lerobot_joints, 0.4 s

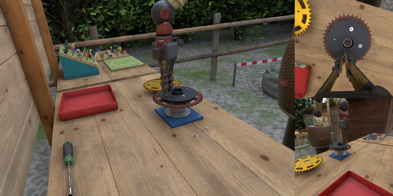R joints -11 42 27 65 0 46 -33, 728 139 141, 0 0 -100, -69 72 0, 7. Torso joints 393. Base. Camera 711 877 435, 12 -90 -41, -99 -9 -8
{"j1.pos": -11.1, "j2.pos": 41.7, "j3.pos": 26.6, "j4.pos": 64.7, "j5.pos": 0.0, "j6.pos": 46.4, "j7.pos": -32.9, "grip.pos": 5, "t1.pos": 393.3, "forward.pos": 0.0, "left.pos": 0.0, "turn_left.pos": 0.0}

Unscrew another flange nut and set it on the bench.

{"j1.pos": -12.5, "j2.pos": 38.4, "j3.pos": 27.4, "j4.pos": 67.5, "j5.pos": -0.1, "j6.pos": 46.2, "j7.pos": -26.6, "grip.pos": 4, "t1.pos": 393.3, "forward.pos": -0.1, "left.pos": 0.2, "turn_left.pos": 0.0}
